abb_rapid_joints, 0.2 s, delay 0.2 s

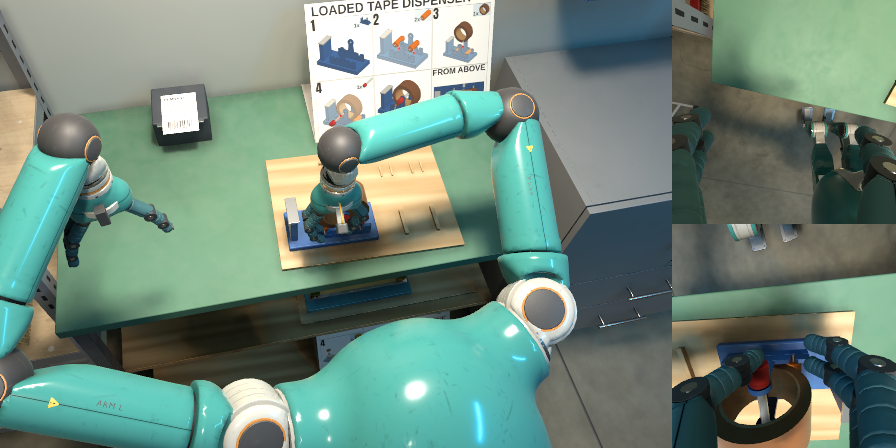R joints 137 52 -78 112 113 -90 13, 404 -26 100, 0 0 -100, 22 98 0, 36, tips 0 -27 145, 12 26 146, -12 26 147. L joints 162 94 -101 101 120 -109 131, 437 335 229, 0 0 -100, 0 -100 0, 126, tips 0 75 145, 12 -74 147, -12 -74 147. Torso joints 347. Base. Camera -131 238 1038, 49 -24 -84, -38 -92 4
T_ROB_R: MoveAbsJ [136.6,51.9,-77.5,112.3,112.8,-89.6,13.1], vmax, fine, tool0;
T_ROB_R: g_MoveTo 35.8;
T_ROB_R: Set_thumb [0.0,-27.0,145.1];
T_ROB_R: Set_index [11.5,25.9,146.5];
T_ROB_R: Set_middle [-11.5,26.0,146.8];
T_ROB_L: MoveAbsJ [162.1,94.0,-101.2,100.9,119.6,-109.1,131.1], vmax, fine, tool0;
T_ROB_L: g_MoveTo 126.1;
T_ROB_L: Set_thumb [0.0,75.1,145.4];
T_ROB_L: Set_index [11.5,-74.1,146.5];
T_ROB_L: Set_middle [-11.5,-74.1,146.5];
Set_torso [347.1];
Set_base [0.0,0.0,0.0];

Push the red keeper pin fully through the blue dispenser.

T_ROB_R: MoveAbsJ [138.6,52.1,-75.5,116.1,115.5,-90.0,17.6], vmax, fine, tool0;
T_ROB_R: g_MoveTo 71.8;
T_ROB_R: Set_thumb [0.0,-47.0,145.3];
T_ROB_R: Set_index [11.5,42.9,146.5];
T_ROB_R: Set_middle [-11.5,43.0,146.8];
T_ROB_L: MoveAbsJ [162.2,94.1,-101.2,101.0,119.6,-109.2,131.1], vmax, fine, tool0;
